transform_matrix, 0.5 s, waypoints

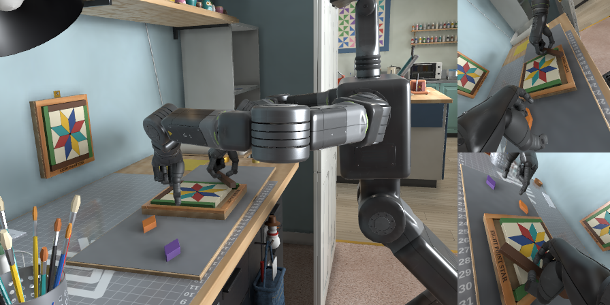R 431 9 941, 0 1 -100, 78 63 1, 7, tips 18 31 107, 18 61 108, 7 45 62, -10 42 56, -22 42 51. L 466 284 979, 0 0 -100, -41 91 0, 47, tips 16 -5 124, 15 -90 124, 6 -43 74, -10 -41 65, -21 -39 60. Base. Camera 56 1191 1302, 28 -93 -22, -96 -28 -4
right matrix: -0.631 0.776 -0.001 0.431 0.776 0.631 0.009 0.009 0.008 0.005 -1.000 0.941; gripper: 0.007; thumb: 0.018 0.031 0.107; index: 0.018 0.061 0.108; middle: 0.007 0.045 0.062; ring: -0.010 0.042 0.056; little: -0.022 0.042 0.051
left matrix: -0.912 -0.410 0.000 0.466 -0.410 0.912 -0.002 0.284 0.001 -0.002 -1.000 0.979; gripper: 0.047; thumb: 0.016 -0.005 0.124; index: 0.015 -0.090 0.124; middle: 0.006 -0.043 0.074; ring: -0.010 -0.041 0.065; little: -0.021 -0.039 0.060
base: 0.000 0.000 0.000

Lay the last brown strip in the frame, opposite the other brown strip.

right matrix: -0.051 0.999 0.001 0.400 0.998 0.051 0.025 0.094 0.025 0.002 -1.000 0.938; gripper: 0.000; thumb: 0.018 0.040 0.102; index: 0.020 0.051 0.103; ring: -0.011 0.042 0.057; little: -0.021 0.041 0.052
left matrix: -0.906 -0.423 -0.003 0.466 -0.423 0.906 0.001 0.289 0.002 0.003 -1.000 0.978; index: 0.016 -0.090 0.124; little: -0.022 -0.039 0.059
